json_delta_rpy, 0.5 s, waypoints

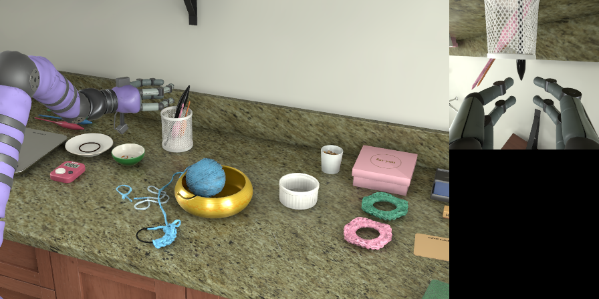R 799 -11 153, 86 -50 -9, 50 86 -6, 32, tips 18 -24 146, 18 24 147, -18 23 147, -18 -23 147. Camera -583 -729 790, 82 33 -46, 37 -93 0

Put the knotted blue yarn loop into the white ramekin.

{"arm": {"position": {"x": -77.2, "y": 46.1, "z": 58.4}, "grip": 0.39, "thumb": {"thumb_x": 0.0, "thumb_y": -8.2, "thumb_z": 0.1}, "index": {"index_x": 0.0, "index_y": 8.5, "index_z": -1.0}, "middle": {"middle_x": 0.0, "middle_y": 10.3, "middle_z": 0.0}, "ring": {"ring_x": 0.0, "ring_y": -10.3, "ring_z": 0.0}}}
